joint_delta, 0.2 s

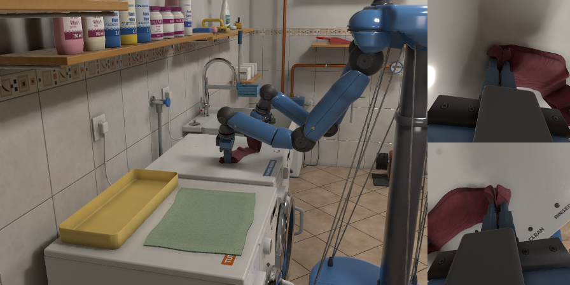R joints -21 16 112 -20 -114 46, 527 -122 928, 29 -22 -93, -59 -81 1, 7. L joints -7 28 81 19 -102 16, 604 82 867, 6 -33 -94, 6 -94 34, 7. Torso joints 650. Base. Camera 149 1791 1471, 28 -92 -29, -96 -29 -2

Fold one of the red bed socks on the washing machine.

R468558405507505476493 L521508476553500490493 B500500500
